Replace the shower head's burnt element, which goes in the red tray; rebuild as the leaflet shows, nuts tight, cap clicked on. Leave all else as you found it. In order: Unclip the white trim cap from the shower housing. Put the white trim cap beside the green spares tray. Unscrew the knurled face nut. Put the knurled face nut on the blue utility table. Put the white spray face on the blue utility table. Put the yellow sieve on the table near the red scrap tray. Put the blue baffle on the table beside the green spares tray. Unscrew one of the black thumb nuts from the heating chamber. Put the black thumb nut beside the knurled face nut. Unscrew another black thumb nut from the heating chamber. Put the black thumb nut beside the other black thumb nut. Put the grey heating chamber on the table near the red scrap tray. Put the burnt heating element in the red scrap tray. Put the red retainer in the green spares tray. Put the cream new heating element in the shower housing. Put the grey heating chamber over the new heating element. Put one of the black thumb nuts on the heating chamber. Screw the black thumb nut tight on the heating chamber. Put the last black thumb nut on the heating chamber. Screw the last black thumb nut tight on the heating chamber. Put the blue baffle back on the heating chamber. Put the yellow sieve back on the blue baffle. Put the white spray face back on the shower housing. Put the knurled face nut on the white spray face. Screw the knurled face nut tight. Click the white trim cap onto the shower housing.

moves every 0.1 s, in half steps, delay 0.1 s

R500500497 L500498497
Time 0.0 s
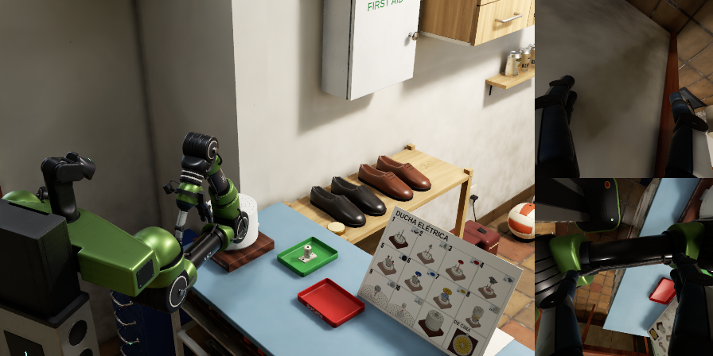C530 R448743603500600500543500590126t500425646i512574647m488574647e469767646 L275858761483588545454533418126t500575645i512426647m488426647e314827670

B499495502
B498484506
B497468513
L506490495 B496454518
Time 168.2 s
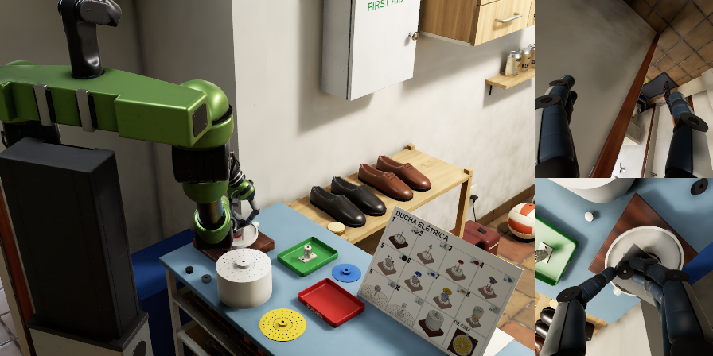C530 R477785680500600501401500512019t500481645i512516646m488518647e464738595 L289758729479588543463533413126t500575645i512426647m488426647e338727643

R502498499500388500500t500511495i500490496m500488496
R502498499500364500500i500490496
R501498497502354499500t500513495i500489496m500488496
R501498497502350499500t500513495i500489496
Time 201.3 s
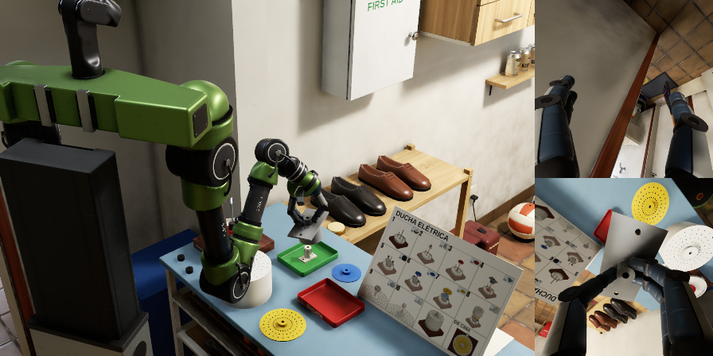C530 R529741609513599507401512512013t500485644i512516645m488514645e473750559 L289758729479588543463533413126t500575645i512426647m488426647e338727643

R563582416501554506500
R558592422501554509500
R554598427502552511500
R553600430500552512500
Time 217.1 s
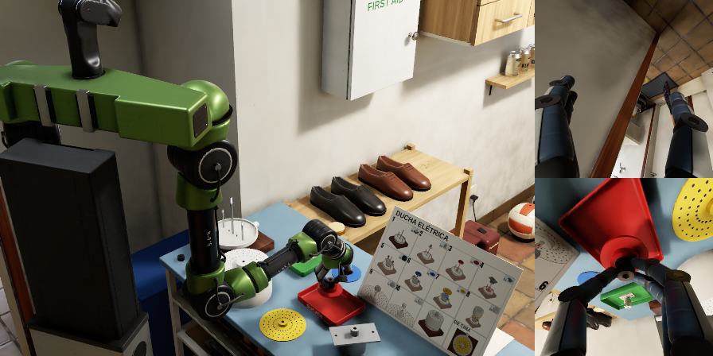C530 R545797615490595529403497475018t500483645i512518646m488517646e463751546 L289758729479588543463533413126t500575645i512426647m488426647e338727643

R502518496
R504536495
R506550494498502501500
R507554496
R505546497
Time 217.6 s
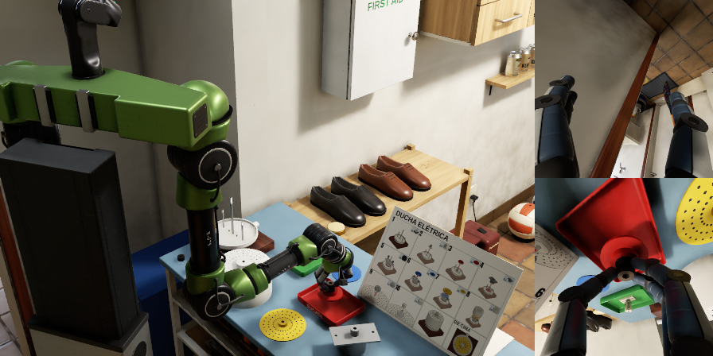C530 R546801614489595528403497475018t500483645i512518646m488517646e463751546 L289758729479588543463533413126t500575645i512426647m488426647e338727643

R502538496
R501526497
R501518497t500509497i500490497m500491497
R501510497t500503499i500497499m500497499
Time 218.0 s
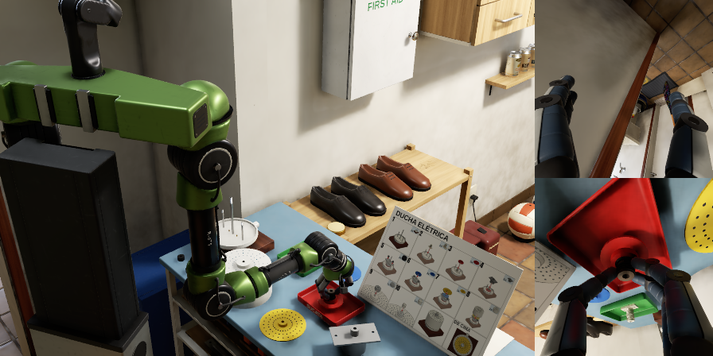C530 R546808614489595528403496476018t500483645i512518646m488517646e464751546 L289758729479588543463533413126t500575645i512426647m488426647e338727643

Rt500499500i500501500m500501500
Rt500498500i500502500m500502500
Rt500497500i500503500m500503500
Rt500496500i500504500m500504500
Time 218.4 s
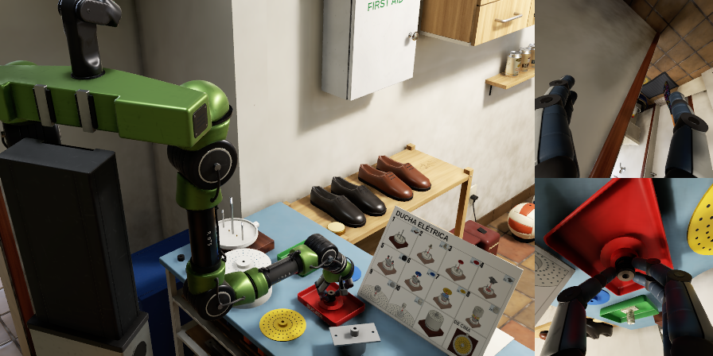C530 R546809614490595528403496476021t500481645i512520647m488519646e464751546 L289758729479588543463533413126t500575645i512426647m488426647e338727643

Rt500488500i500512500m500512500
Ri500510500m500510500
hold
Rt500496500m500503500
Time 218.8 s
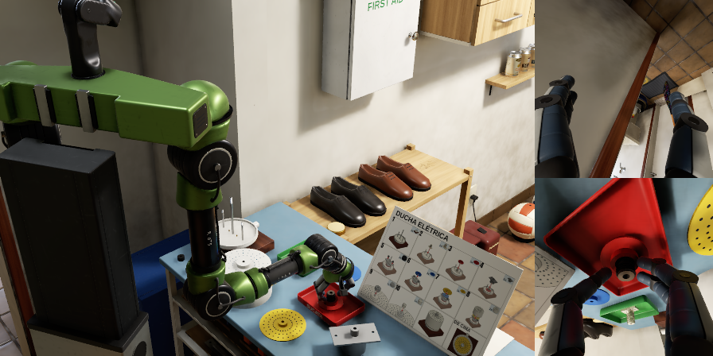C530 R546809614490595528403496476039t500472645i512528647m488528646e464751546 L289758729479588543463533413126t500575645i512426647m488426647e338727643

hold
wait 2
R501488497
R499478498499500498500
R499478498490498495500
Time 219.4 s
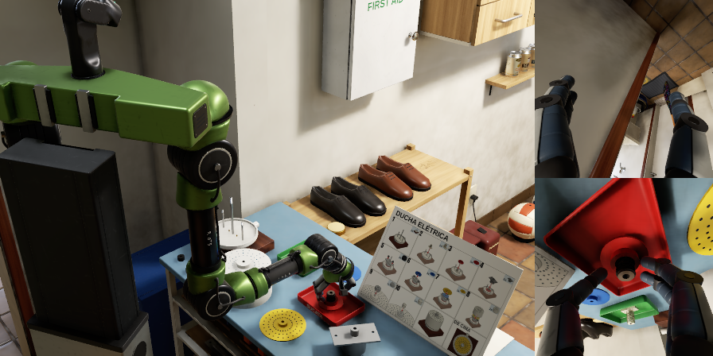C530 R546809614490595528403496476046t500468645i512531647m488530646e464751546 L289758729479588543463533413126t500575645i512426647m488426647e338727643

R497486499479498492500
R498492501470498490500
R498496501467500488500
R498498501467500488500
